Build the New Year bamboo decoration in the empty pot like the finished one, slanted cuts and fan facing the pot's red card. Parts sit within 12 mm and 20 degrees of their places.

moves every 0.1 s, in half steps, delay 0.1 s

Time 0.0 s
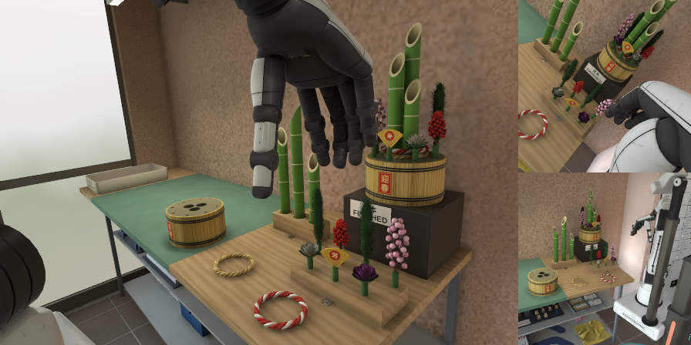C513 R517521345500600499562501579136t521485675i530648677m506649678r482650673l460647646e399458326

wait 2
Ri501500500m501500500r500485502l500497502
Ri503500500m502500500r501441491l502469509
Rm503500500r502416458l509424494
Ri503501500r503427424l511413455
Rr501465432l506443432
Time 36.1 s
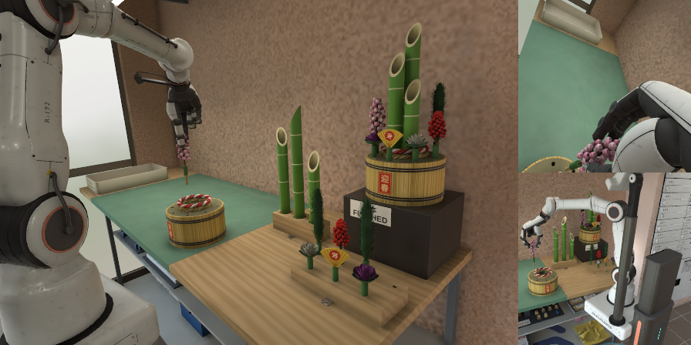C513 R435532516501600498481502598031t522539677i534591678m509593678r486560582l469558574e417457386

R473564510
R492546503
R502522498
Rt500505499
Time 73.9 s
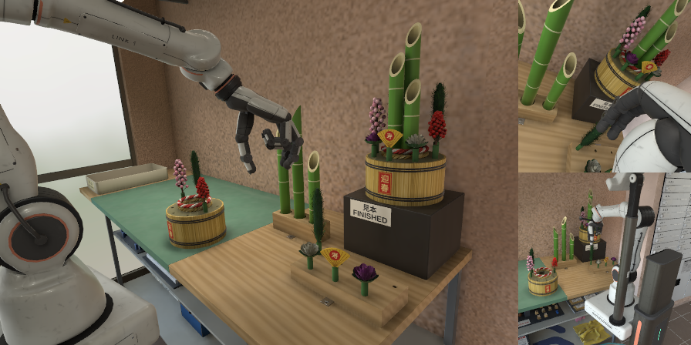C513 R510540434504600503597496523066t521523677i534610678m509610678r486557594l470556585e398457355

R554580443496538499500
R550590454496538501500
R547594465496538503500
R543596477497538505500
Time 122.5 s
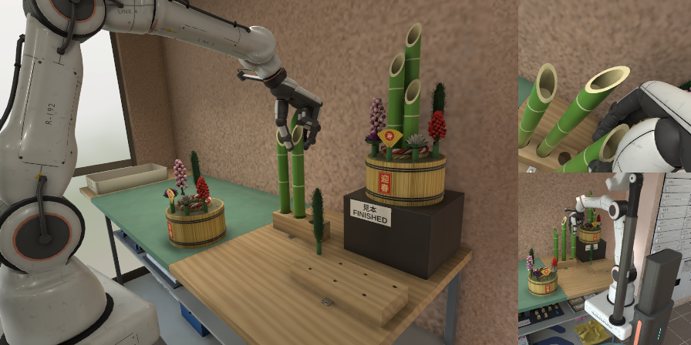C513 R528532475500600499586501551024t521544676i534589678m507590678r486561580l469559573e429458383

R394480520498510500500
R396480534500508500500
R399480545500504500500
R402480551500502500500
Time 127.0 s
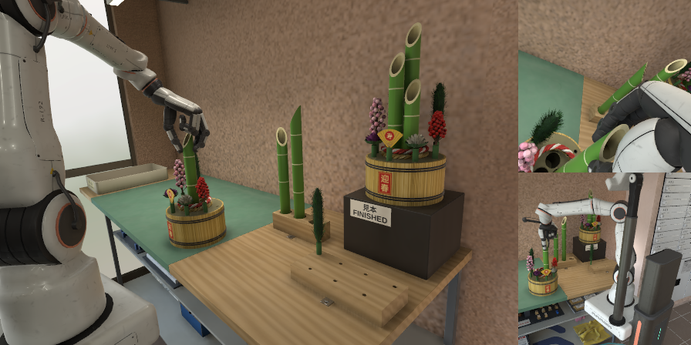C513 R445533499500600500596500530024t521543676i534588678m507590678r486561580l469559572e412456381

R498514488
R498526488504500499500
R499538494
R500544498
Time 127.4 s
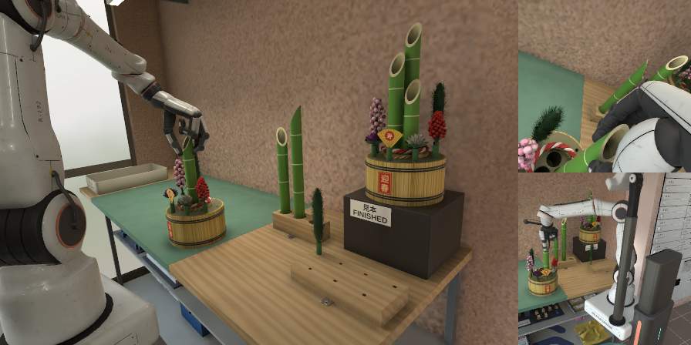C513 R445536497501600503596499530024t521543676i534588678m507590678r486561580l469559572e412456379

R502544498
R501544496
R501542496
R502530498
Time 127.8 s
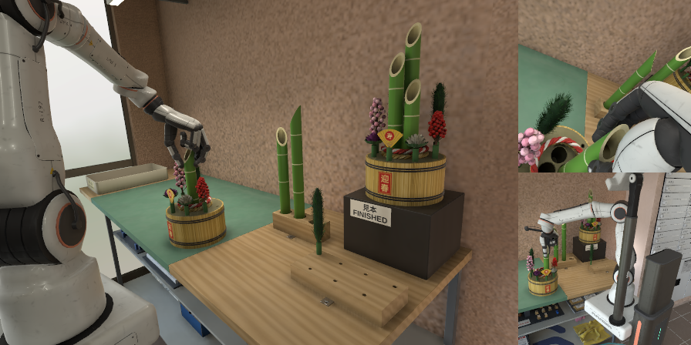C513 R445546497501600503596498530024t521543676i534588678m507590678r486561580l469559572e412456381

R502514498
hold
hold
Rt503531489i497482494m501483493
Rt501511497i499494498m501494498
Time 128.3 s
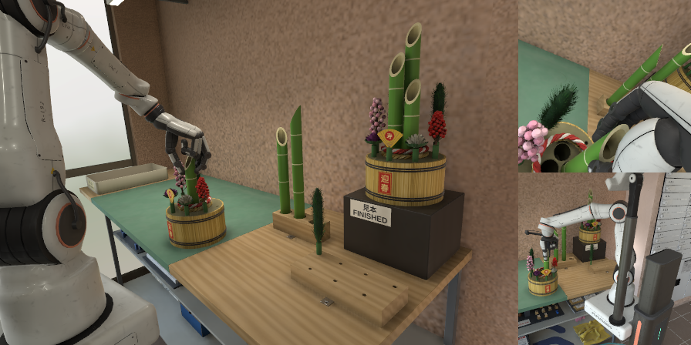C513 R445551498501600503595498530024t521543676i534588678m507590678r486561580l469559572e412456382

Rt500499500i500501500m500501500
Rt500499500i499502500m499501500
R500500498t500499500i499502500m499502500
Rt500499500i500502500m500502500
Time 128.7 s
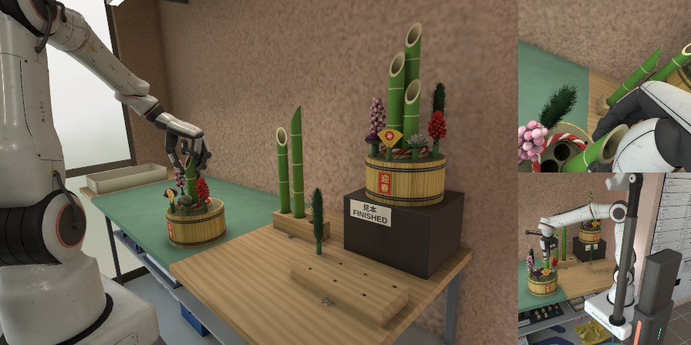C513 R445551498501600503595498530029t521541676i534590678m507591678r486561580l469559572e412456382

Rt500495500i500506500m500505500r500499502l500499502
Rt500490500i500511500m501510500r500500505l500500504
Rt500492500i500509500m501507500r500499506l501497507
Rt500496500i500504500r500495506l501498504
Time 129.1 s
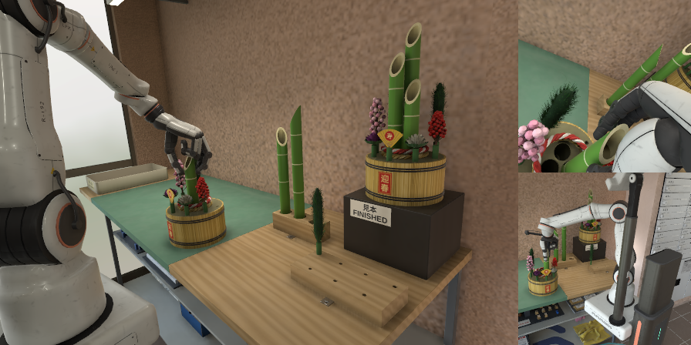C513 R445551498501600503595498530039t521536676i534596678m507597678r486560582l469559574e412456382

R502494498m501500500r500496506l502496505
R502476498r500498506l501498504
R502458498r500501505
R500442498r500500503l500500502
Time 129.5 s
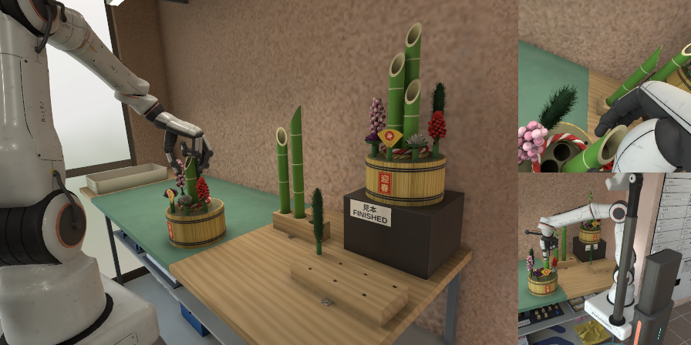C513 R445549498501600503596498530047t521532676i534600678m509601678r486556590l470555581e412456382

R499438496r500500502l500500502
R502436498l500501502
R502436498
R502430498500496500500
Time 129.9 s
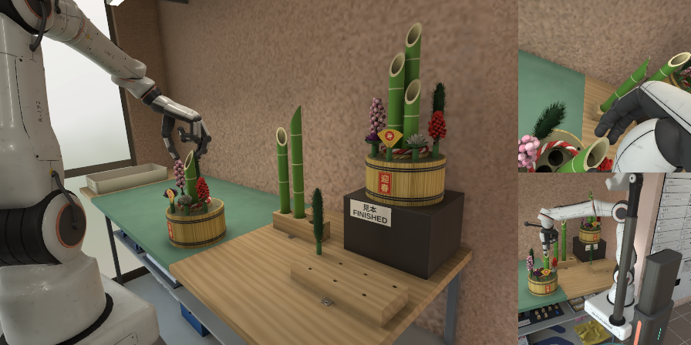C513 R445537497501600503596498530047t521532676i534600678m509601678r486557593l470555584e412456379

R506428497500492500500t501497501i500503500m500503500
R520420501498484500500i500504500
R537414505498474500500
R558416508500468500500t500499500
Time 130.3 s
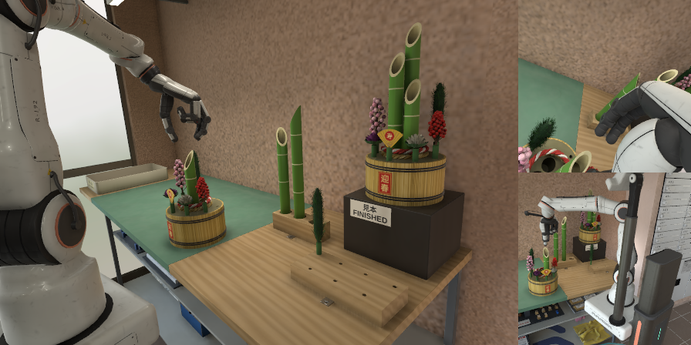C513 R446521498501600502593498536052t521530677i534603678m509603678r486557593l470556585e412456376

R576426509502466502500
R585444512500466502500
R591458513502464500500
R589472513502464498500
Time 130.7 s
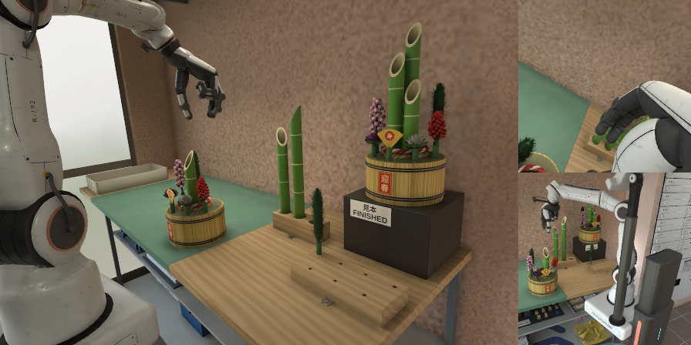C513 R461505500499600501582500558054t522529677i534604678m509604678r486557593l470556585e414456376

R587478512502466500500
R584486510502468500500
R582492510504470499500
R584498510504470499500
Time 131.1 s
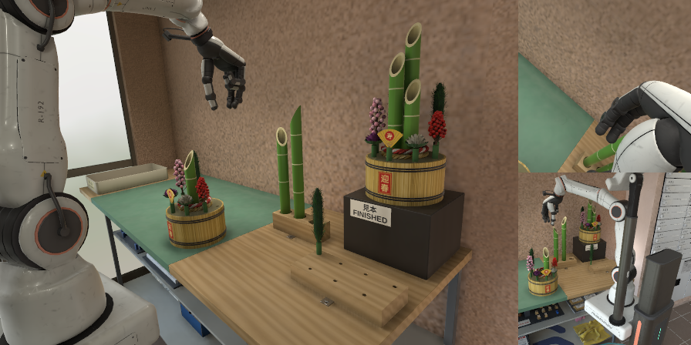C513 R479500502499600500564501577054t521529677i534604678m509604678r486557593l470556585e419457382

R585502512502470498500
R587506512502468498500
R589512513502468500500
R597520512502468500500
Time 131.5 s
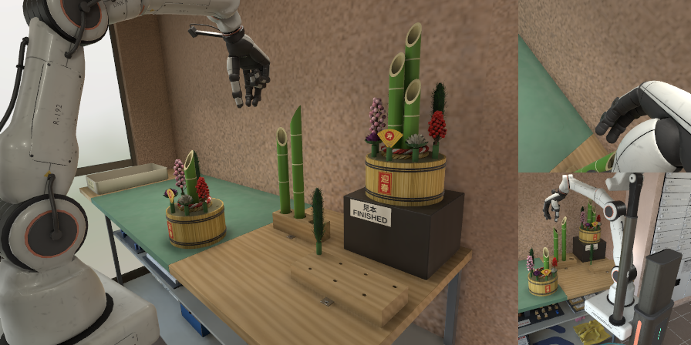C513 R497500505500600500544500590054t521529677i534604678m509604678r486557593l470556585e429461391

R595532512502468500500
R584542510502472500500
R566550509500478500500
R535548505500486500500
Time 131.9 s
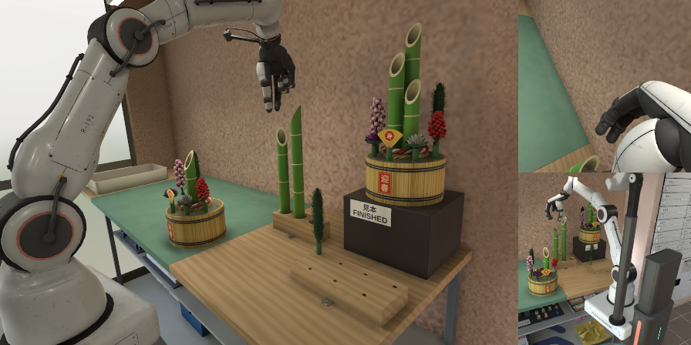C513 R517507508500600500521500598054t521529677i534604678m509604678r486557593l470556585e447471403

R514542500502492500500
R500522498
hold
hold
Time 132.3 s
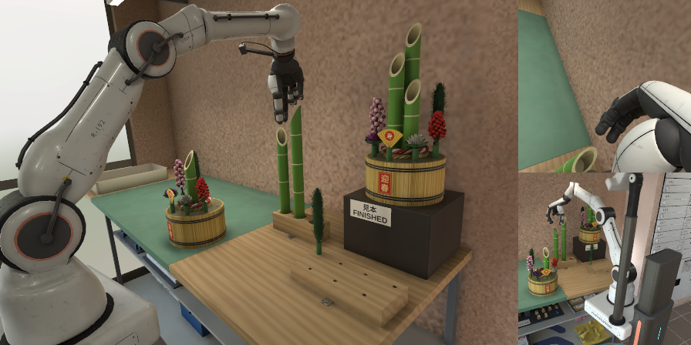C513 R522515509499600500513500599054t521529677i534604678m509604678r486557593l470556585e451474405

R500500498
hold
hold
R497498496
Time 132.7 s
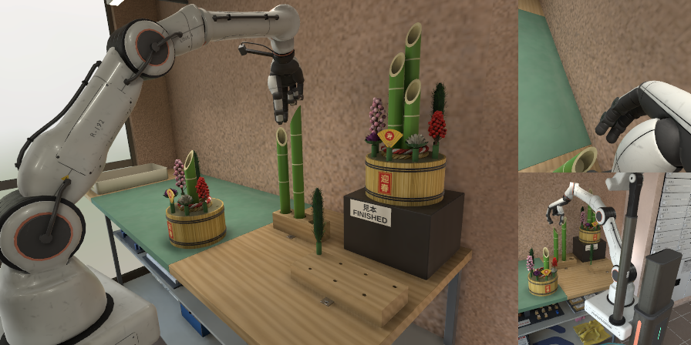C513 R522515509500600500514500599054t521529677i534604678m509604678r486557593l470556585e451474405

hold
R498498498
hold
R498498498
hold
R499504496
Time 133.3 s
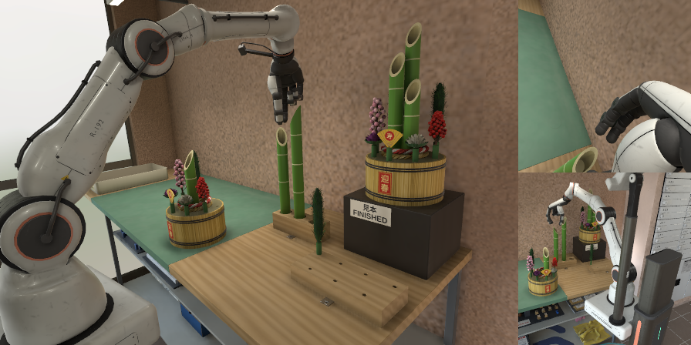C513 R522516509500600500514500599054t521529677i534604678m509604678r486557593l470556585e451474405

R501516496
R501530496
R499542496
R499548496
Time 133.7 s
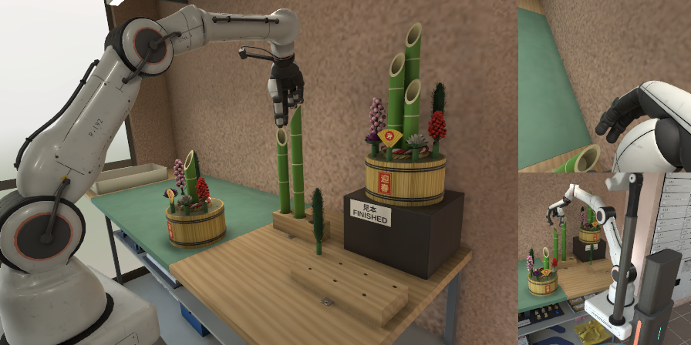C513 R522519508500600500514500599054t521529677i534604678m509604678r486557593l470556585e450473404

R500550498
R500552498
R498552498
R497544496t500507500i500494500m500494500
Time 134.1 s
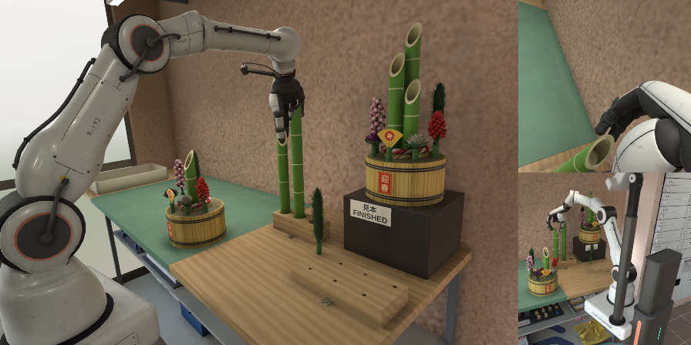C513 R522530508499600500514500599054t521529677i534604678m509604678r486557593l470556585e449472403

R499528496t500513500i500488500m500488500
R500516498t500513500i500488500m500487500
R500508498t500504499i499498499m500497499
R498504498t501517495i499491497m500491496r500501498l501500498
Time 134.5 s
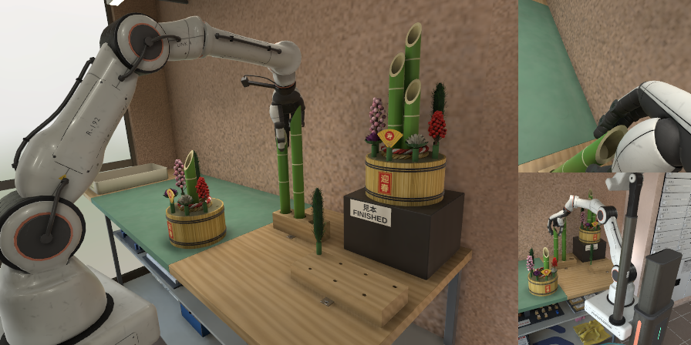C513 R522538508500600500514500599033t522539677i534594678m509593678r486557593l470556585e449472403

Rt503532489i498485495m499485493r500500496l501501496
Rt502527491i498486496m499486495
Rt502526492i498487497r499500496l501501496
Rt502528490i498486496m500486495r499500496l501501497
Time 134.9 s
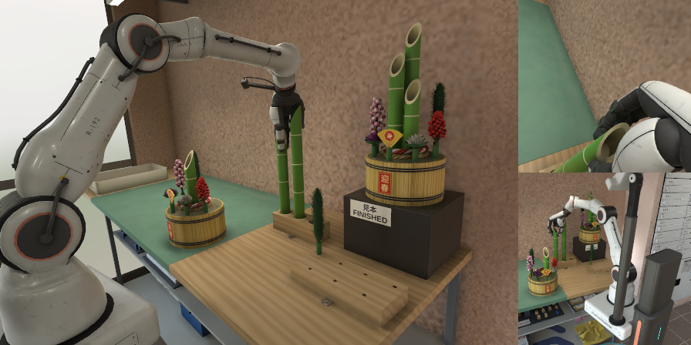C513 R522539508500600500514500599026t522544676i534592677m508591677r486557590l470556581e449472403

Rt503529490i498485496r500500496l501501497
Rt503531489i498484495m500485494r500501496l500501497
Rr500501496l500500497
Rt503532489m499484494r500501496l500500497
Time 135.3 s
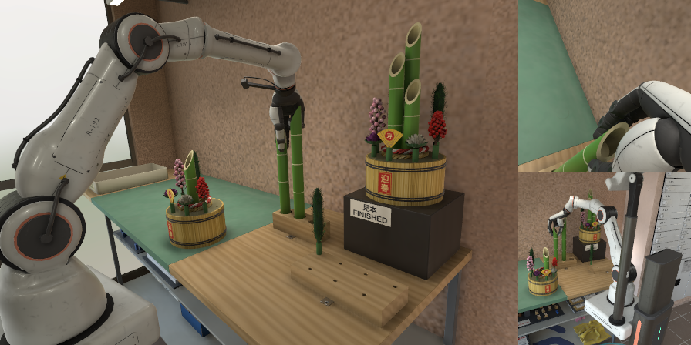C513 R522538508500600500514500599026t522544676i534592677m509591677r486557586l470558577e449472403

Rt503533488i497483495r500501496l500501497
Rl500501497
R500486498t503535487i497482495m500483493r499502498l500501498
R500466498i497481494
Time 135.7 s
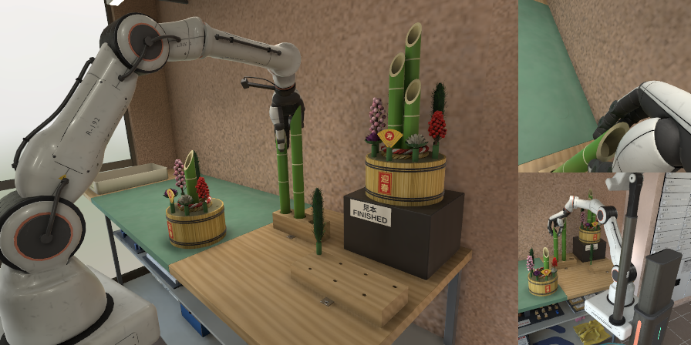C513 R522538508500600500514500599025t522544676i534592677m508590677r486558581l469559573e449472403

R500448498t503537486i497480494m500482493r499502499l500501499
R498438498r500502499
R495436497t504540483i496478492m500481491
R492438497
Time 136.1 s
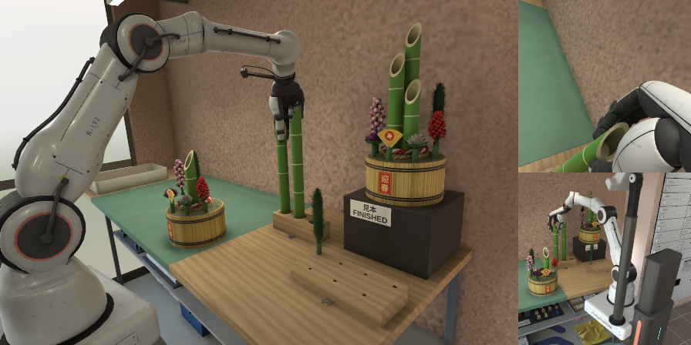C513 R522529508500600500514500599025t522544676i534591678m508590677r486560580l469560572e449472403

R477436493499504504500
R456432486499508506500
R437428481499514506500
R424426477499520504500
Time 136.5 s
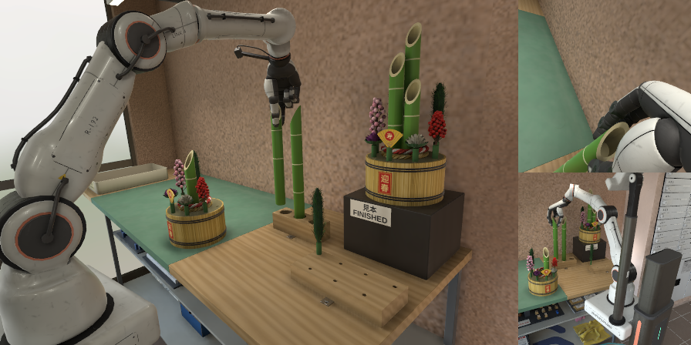C513 R517516507497600500517500599025t522544676i534591678m508590677r486561579l469560572e447470402

R424436481498526500500
R430444488497530494500
R437452499497532490500
R441456509498532488500
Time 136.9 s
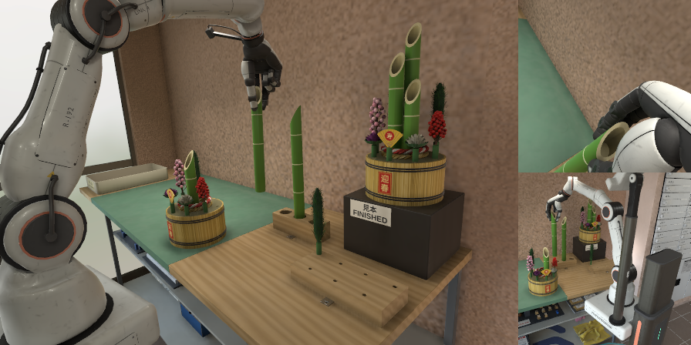C513 R502502504497600500535501594025t522545676i534591678m508590677r486561579l469560572e433462393

R440464517498530488500
R431468522500528488500
R419474524501528492500
R410482521503528495500
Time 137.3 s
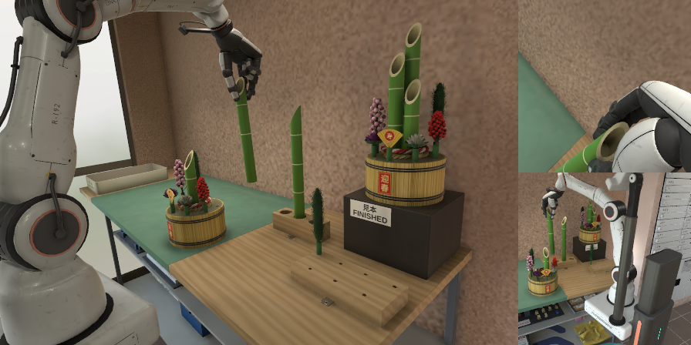C513 R489494508506600500556497583025t522545676i534591678m508590677r486561579l469560572e424459390

R402490518504528499500
R397498511502528502500
R397508503501528504500
R398514493501526506500
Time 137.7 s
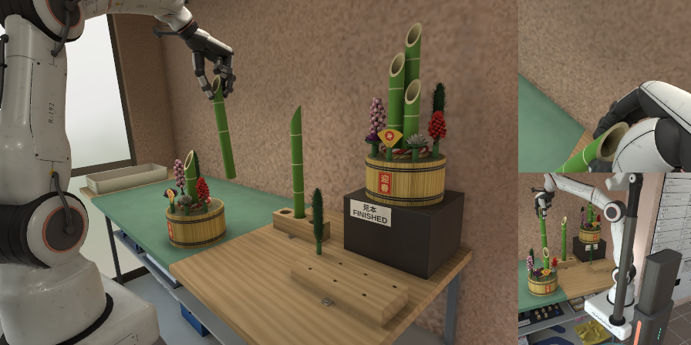C513 R468492512508600501573493569025t522545676i534591678m508590677r486561579l469560572e417458389

R403520484501524508500
R408526477499524508500
R419528473497522508500
R440526474495516509500
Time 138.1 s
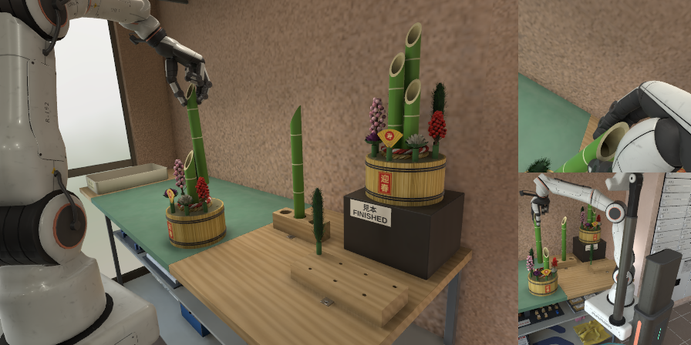C513 R447496511504600503585495553025t522545676i534591678m508590677r486561579l469560572e412457386

R461526480495510507500
R482528488
R495522495
R501510496498500502500
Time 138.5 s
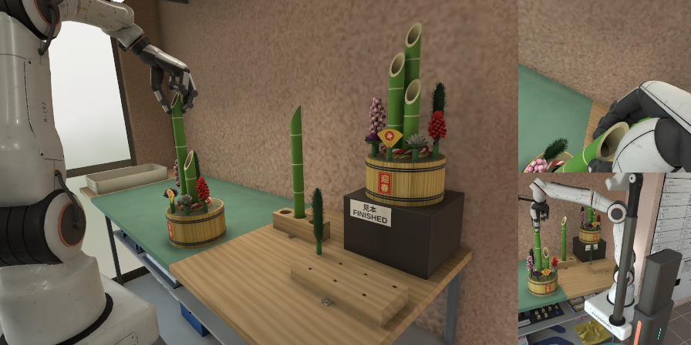C513 R437502507501600501589498545025t522545676i534591678m508590677r486561579l469560572e411457385

hold
hold
hold
hold
hold
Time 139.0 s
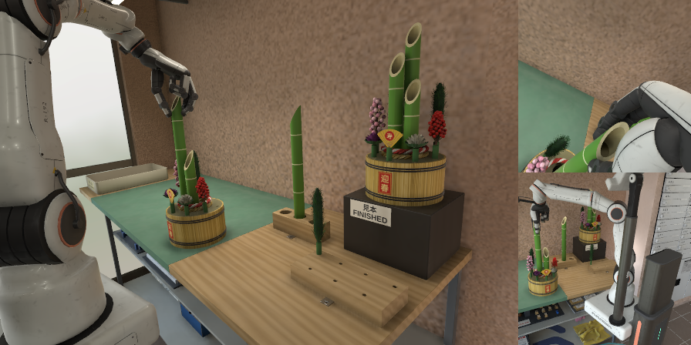C513 R437504507500600500589499545025t522545676i534591678m508590677r486561579l469560572e411457385

hold
R504498497
hold
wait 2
R504500487504500499500
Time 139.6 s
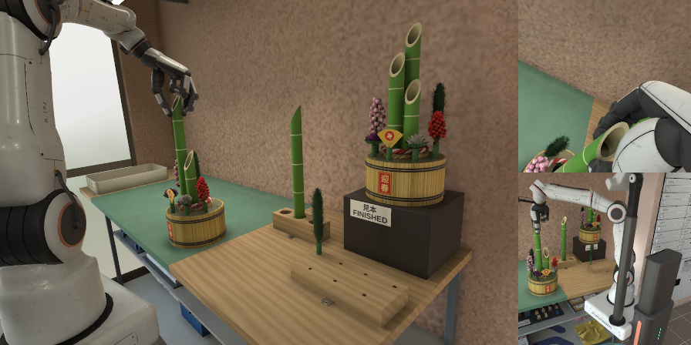C513 R437504507500600500589500545025t522545676i534591678m508590677r486561579l469560572e411457385

R509504478508500499500
R507510481
R503516492
R500522498
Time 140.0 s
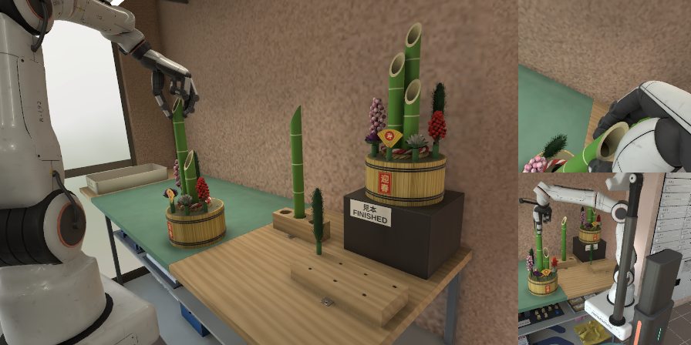C513 R438506504501600504589497545025t522545676i534591678m508590677r486561579l469560572e411456380

R500520498
R500518498
R498518498t503539484i496477492m500481492
R499518496
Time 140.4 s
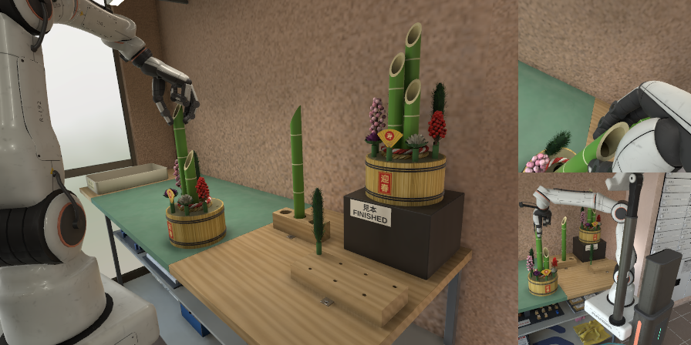C513 R438511505501600504589497545025t522545676i534591678m508590677r486561579l469560572e411456380

R499514496
R502512498
R502512498
hold
